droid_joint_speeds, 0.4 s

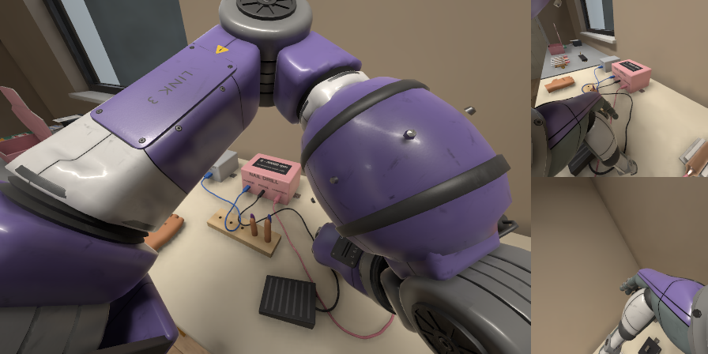R joints 128 68 -35 139 -103 88 -52, 434 -163 410, 53 73 -43, 81 -59 0, 96, tips 15 -12 123, 21 106 124, 4 106 125, -13 107 122. L joints 151 13 -112 131 -90 102 33, 416 76 100, 49 -7 -87, 0 -100 8, 55, tips 15 1 125, 14 -94 125, 7 -44 74, -10 -40 66. Torso joints 308. Base. Head 43 36. Camera 182 60 404, 59 55 -58, 68 -73 0

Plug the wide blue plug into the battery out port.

[0.00, 0.00, 0.00, 0.00, 0.00, 0.00, 0.00, 0.00, 0.000, 0.000, 0.000, 0.000, 0.000, 0.000, 0.000, 0.000, 0.000, 0.000, 0.000, 0.000, 0.13, 0.00, 0.03, -0.12, -0.02, 0.13, -0.04, 0.43, 0.000, 0.000, 0.000, 0.000, 0.000, 0.000, 0.000, 0.000, 0.000, 0.000, 0.000, 0.000, 0.000, 0.000, 0.000, 0.000, 0.00, 0.00]
